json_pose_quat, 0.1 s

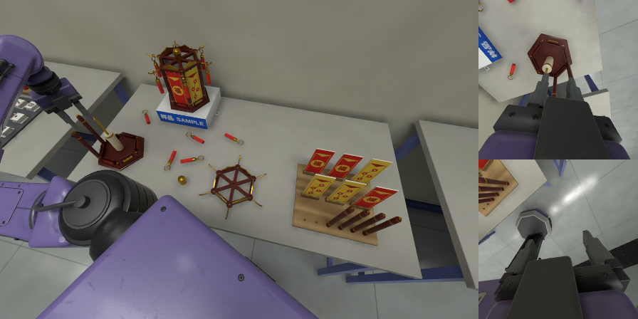R 330 -419 354, 0 0 -100, 0 -100 0, 94. L 155 721 242, 1 0 -100, -99 14 -1, 37. Base. Head 37 57. Camera 105 43 709, 43 33 -84, 61 -80 0
{"right": {"position": [0.330, -0.419, 0.354], "rotation": [0.000, -1.000, -0.001, -0.001], "gripper": 0.094}, "left": {"position": [0.155, 0.721, 0.242], "rotation": [0.004, -0.654, 0.756, -0.001], "gripper": 0.037}, "base": [0.000, 0.000, 0.000], "head": [0.651, 1.001]}

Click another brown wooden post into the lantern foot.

{"left": {"position": [0.199, 0.664, 0.245], "rotation": [0.004, -0.657, 0.754, -0.001]}}
